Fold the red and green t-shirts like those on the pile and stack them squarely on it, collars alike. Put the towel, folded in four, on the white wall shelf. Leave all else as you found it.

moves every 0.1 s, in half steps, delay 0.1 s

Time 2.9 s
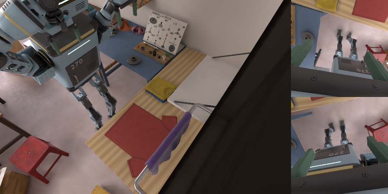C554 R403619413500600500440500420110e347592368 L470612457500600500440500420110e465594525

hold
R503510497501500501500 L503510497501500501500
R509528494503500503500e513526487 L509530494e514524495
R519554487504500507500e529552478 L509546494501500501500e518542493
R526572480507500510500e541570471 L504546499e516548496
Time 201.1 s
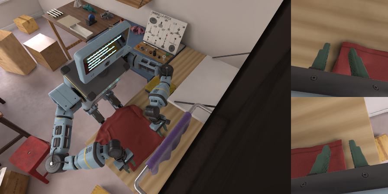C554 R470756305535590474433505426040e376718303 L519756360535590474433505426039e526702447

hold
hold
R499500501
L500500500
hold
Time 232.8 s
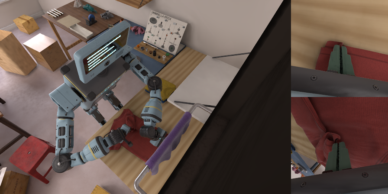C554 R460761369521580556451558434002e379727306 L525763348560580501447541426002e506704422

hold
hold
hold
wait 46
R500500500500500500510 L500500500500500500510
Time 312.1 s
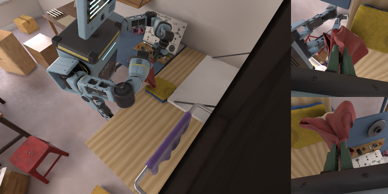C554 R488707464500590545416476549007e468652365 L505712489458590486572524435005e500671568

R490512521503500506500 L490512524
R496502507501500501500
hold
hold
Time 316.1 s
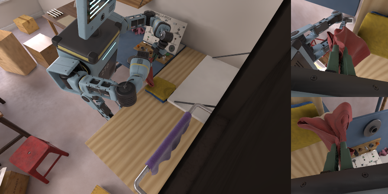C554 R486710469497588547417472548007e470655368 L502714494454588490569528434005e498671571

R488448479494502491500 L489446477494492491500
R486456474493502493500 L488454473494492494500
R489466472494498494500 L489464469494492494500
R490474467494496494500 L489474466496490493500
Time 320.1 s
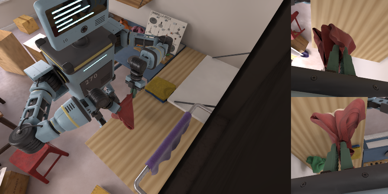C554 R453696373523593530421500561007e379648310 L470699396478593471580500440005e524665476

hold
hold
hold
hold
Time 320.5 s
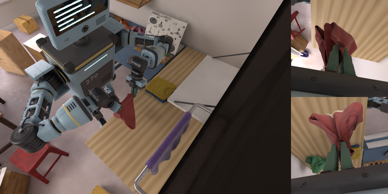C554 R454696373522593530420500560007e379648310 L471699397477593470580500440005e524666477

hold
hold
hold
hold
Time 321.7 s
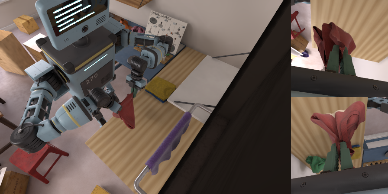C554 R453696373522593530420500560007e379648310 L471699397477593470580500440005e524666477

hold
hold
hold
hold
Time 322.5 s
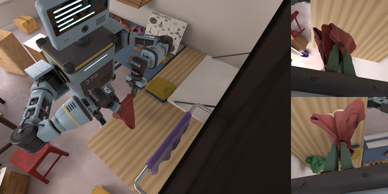C554 R453696373522593530420500560007e379648310 L471699397477593470580500440005e524666477

hold
hold
hold
hold
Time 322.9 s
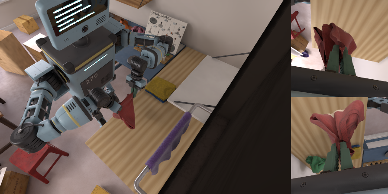C554 R453696373522593530420500560007e379648310 L471699397477593470580500440005e524666477

hold
R484514510501498501500 L484514510501502501500
R470530518504498504500 L471528519503502506500
R469536519504498507500 L470536521504504507500
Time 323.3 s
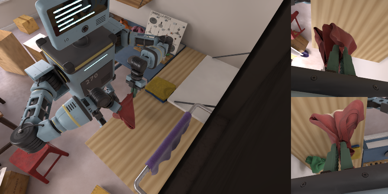C554 R452697374522593531420499560007e379648310 L470700398477593471580501440005e524666477

R477536514504496507500 L476536515504504507500
R486536508506496506500 L484538510506504506500
R493538504506496506500 L494538506506504506500
R501540499506496509500 L501538499506504509500
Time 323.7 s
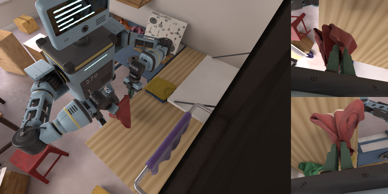C554 R447705377517592534419493558007e378653310 L465708401472593475578507438005e523672478

R507544493507496510500 L509540494507504510500
R514542489507494510500 L516540490507506510500
R519538485507494510500 L520538486507506510500
R520532483506496509500e518512504 L521530485504504507500
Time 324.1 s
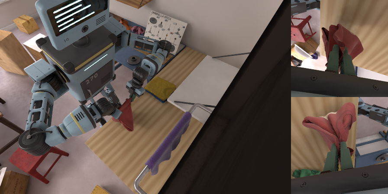C554 R448714376509591539417485554007e380658310 L466717400465591480575515436005e522677478

R521528485504498504500 L521526485504502504500
R523524483 L523522483503502503500
R524524479501500501500 L524522482
R529522478 L526520480501500501500
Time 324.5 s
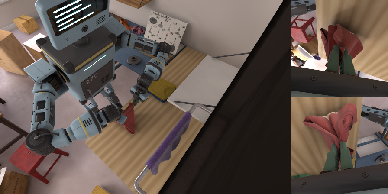C554 R453720373505590542417480552007e384662311 L471723396460590484573520435005e521680477

R530520479501498501500 L527520482501500501500
R531518478501498501500 L530518479501502501500
R534518475501500501500 L531516478501502501500
R536514471500500503500 L534512475
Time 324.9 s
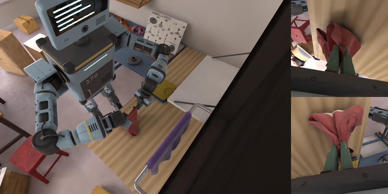C554 R460725368503590543417478551007e388664312 L477727392459590485573522435005e520681475

R537510469500500503500 L536510474501500501500
R540508469501500501500 L537506472500502503500
R537506472 L536504474500502503500
R524502482501500501500 L523502483
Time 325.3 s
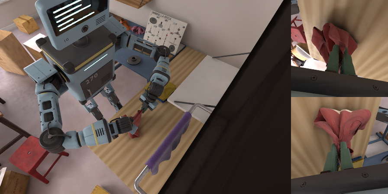C554 R468727361501590544417476551007e394667315 L485729386458590486572523434005e519682471

hold
hold
hold
hold
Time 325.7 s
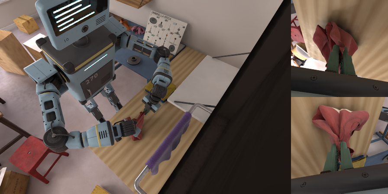C554 R471728359501589545417476550007e396667316 L488730384458589486571524434005e519682469

hold
L500500500501500501500
R500508500 L499506501
R499526501501500501500e501540496 L497524503501500501500e506528497
R499544501e503576489 L497544503503500503500e510558496
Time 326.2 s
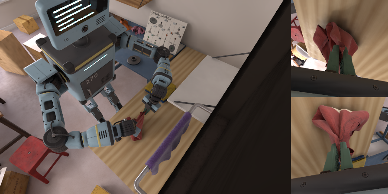C554 R471728359501590545417476551007e396667316 L488730384457589486571524434005e518682469

R497556500503500503500e500594486 L499556501e513576496
R501550499500500500500e500588489 L501550499e510572496
R500546500e500578492 L500544500e509566497
R500538500e500568492 L500538500e509558497
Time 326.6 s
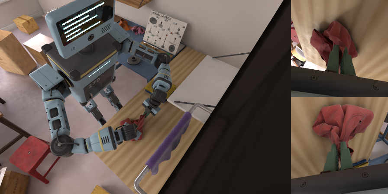C554 R471740359500589546417474550007e397686314 L487742384456589488571526435005e520696468

R501532499e501562493 L501532499e509552497
R501534499e501564496 L501534499e506554497
R501530499499500499500e500562497 L503530497499500499500e506552497
R501520499e501558496 L501520499e507546496
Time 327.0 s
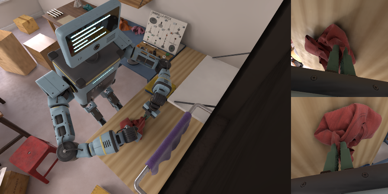C554 R471748359500589545417474550007e397700312 L487750384456589487571526435005e522709468

R501506499499500499500e503538500 Le503528497
L500498500
L501496499499502499500
hold
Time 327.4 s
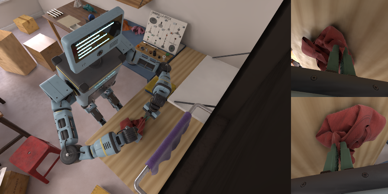C554 R472749359501590544417476551007e397708312 L488751384457589486572524435005e523715467

L499504501
hold
hold
hold
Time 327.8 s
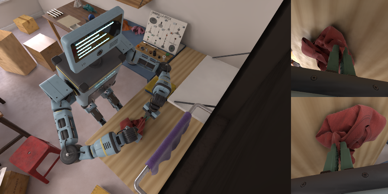C554 R471750359501589545417476550007e397708312 L487752384458590486571524434005e523715467

hold
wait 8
R511512492499500499500 L513510490500500500500
R524524482 L524520482499498499500
R530528476499500499500 L530522479
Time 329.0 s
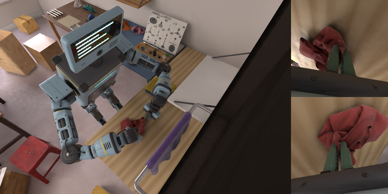C554 R473752358502590544417477551007e398708312 L489753383458590486572523434005e523715467

R531524475497502497500 L530520479499498496500
R530522476497502497500 L530518476
R530520476497500497500 L531518478497498497500
R531518475497500497500 L533516476
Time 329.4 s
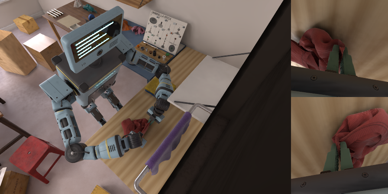C554 R480757353504590543417479552007e401710315 L496758378460590485573521435005e522716464

R534514475497502497500 L533512476497500497500
R534512475 L533510476
R533512474 L533510476499498499500
R533512474499500499500 L533510476499498499500
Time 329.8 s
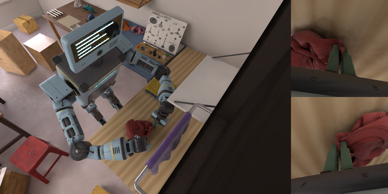C554 R487760347505591542417481552007e407710317 L503761373461591483574519435005e521715460

R534512475497502497500 L534510475
R536510474 L534510475500500497500
R536508474 L536508474
R536506474500500497500 L537506475497500497500
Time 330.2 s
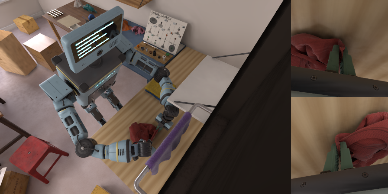C554 R495762341506591541417482553007e413709321 L510763367463591482575518436005e519714454

R534506475 L533504476
R520502483 L521502485
R506500494
hold
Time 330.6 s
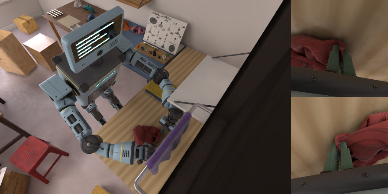C554 R501763337507591541417483553007e420708325 L516763363463591481575517436005e517712448

R500500500497500500500
hold
hold
hold
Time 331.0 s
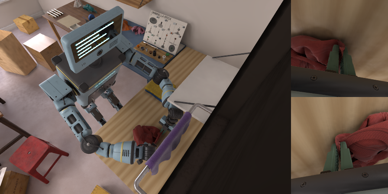C554 R501763337507591540417484553007e420707325 L516763363464591481575516436005e517712448

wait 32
R501500499500500500510
R503500497
R507498496500500500520
R509494494
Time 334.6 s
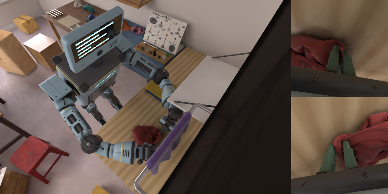C554 R501763337507591540417484553024e420707325 L516763363464591481575516436005e517712448

R510492493500502500508
R507486490
R502476487500500497504
R497466486496502493500
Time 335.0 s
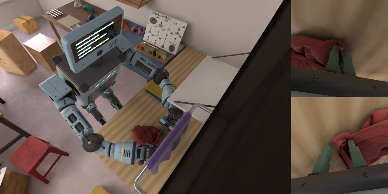C554 R503760335508591540417484554040e422706326 L516763363464591481575516436005e517712448

R493462484493506490500 L500500500
R493474490494506491500
hold
hold
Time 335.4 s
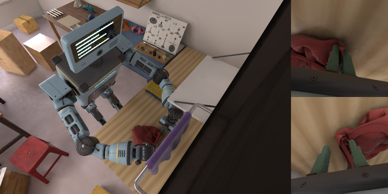C554 R501754333515592536418491557040e417704321 L516763363464591481575516436005e517712448

hold
hold
hold
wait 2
R484488504494492494500
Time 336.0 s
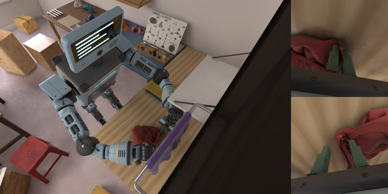C554 R502754333515592536418491557040e417704321 L516763363464591481575516436005e517712448

R469476508489486489500
R460472508486484486500
R460474511486482486500
R464476512487482487500
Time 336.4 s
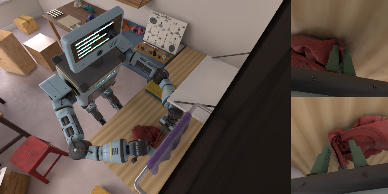C554 R496750334518593531413500550040e409703316 L516763363464591481575516436005e517712448

R466478514487482487500
R467478515486484486500
R469478517487482487500
R471480519490480493500
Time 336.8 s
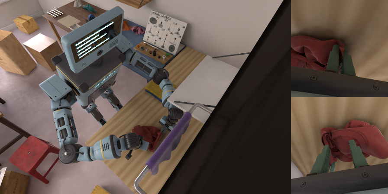C554 R487745338526594523408516536040e399702311 L516763363464591481575517436005e517712448

R473482521492478497500
R473482521493474499500
R473482521494474500500
R473482521494476503500
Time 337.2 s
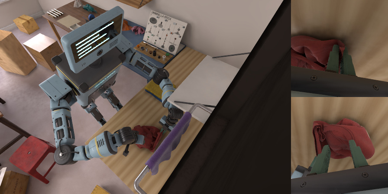C554 R481740342525594522404521518040e395700309 L516763363464591481575517436005e517712448

R473484521493476501500
R473484521493474501500
R474484522493474501500
R474484522494474500500
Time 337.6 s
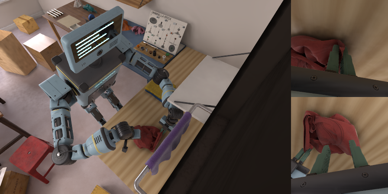C554 R475737347520596521402521498040e393698308 L516763363464591481575517436005e517712448

R474484522494476500500
R476484521493476501500
R476484521493474501500
R476486524494474500500
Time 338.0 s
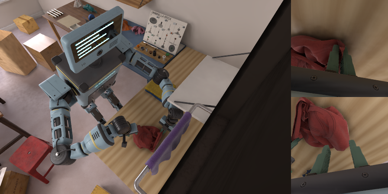C554 R470733351516597519404520479040e393696308 L516763363464591481575516436005e517712448

R476486524494476500500
R479486524493476501500
R479488524493476501500
R478490527494474500500
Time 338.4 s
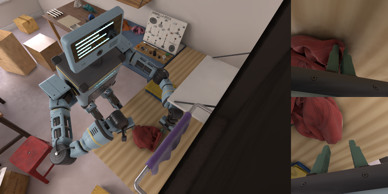C554 R465731356513598517409519463040e393694308 L516763363464591481575516436005e517712448

R478490527494474500500
R480490525493476501500
R481490527492476500500
R481492527492474500500e513486502
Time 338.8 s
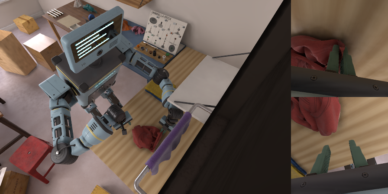C554 R460728362510599514419516443040e395693308 L516763363464591481575516436005e517712448

R483494525494476500500e510486502
R488496517497486500500
hold
hold
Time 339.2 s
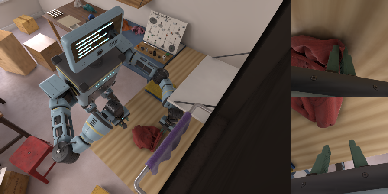C554 R457727366508599511428514432040e398690308 L516763363464591481575516436005e517712448

hold
L503498497500498500511
L506496494500498500523
L510494493500500500500
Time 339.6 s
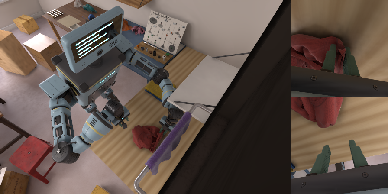C554 R457727366508599511428514432040e398690308 L517763363464591481575517436023e517712448

L510492493500502500508
L511484497
L513476502499498499500
L513466507493494490500
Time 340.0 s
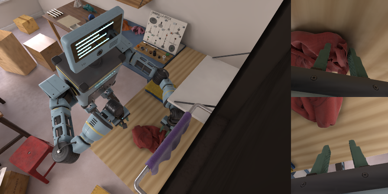C554 R457727366508599511428514432040e398690308 L519760362464591481575516436036e517710446

L510462513489492483500
L503474511492494489500
hold
L500500500500500500500
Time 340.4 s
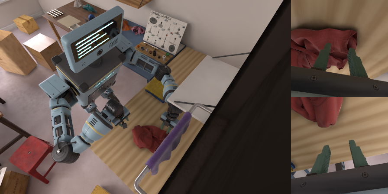C554 R457727367508599511428514432040e398690308 L520754364472593474579506439036e521708454

L501502499
hold
hold
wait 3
R489498489506510500500 L487490510501490499500
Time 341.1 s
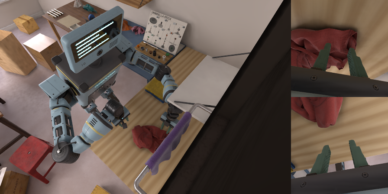C554 R457727366508599511428514432040e398690308 L520754364472593474579506439036e521708454

R476496476510520499500 L476480518503478494500
R471496470510524499500 L470476521504474493500
R472496471510524499500 L470476518506474494500
R475496474511524500500 L473480518506474494500
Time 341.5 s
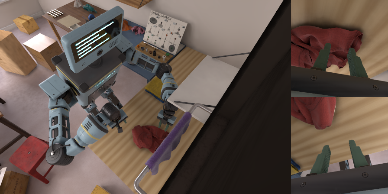C554 R453726362510598516420518442040e389691306 L516751367479594473586505449036e523708458

R475496474511524500500 L471482519504474496500
R476496476511524497500 L473486521504474496500
R476496479511524497500 L471488519506474494500
R479496481510524499500 L472492517507474496500
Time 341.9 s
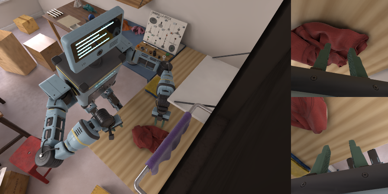C554 R448725357515596522411523459040e377692304 L510747371488595473595503468036e524707462

R480496483511522500500 L472496517506474497500
R482496484511520500500 L470500515508474500500
R482496484511518500500 L469500514510474502500
R482496484514516500500 L465500509511476503500
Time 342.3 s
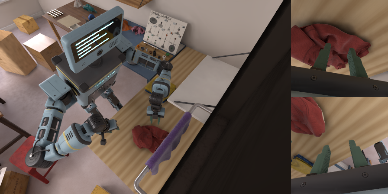C554 R443724353519594527406526477040e366692304 L504746375495597476599502487036e524707462

R483496486514516500500 L460500505511476503500
R483496488513516499500 L459500504511474503500
R483498488511516500500 L460500502508474503500
R483498488513518502500 L460500502508476503500
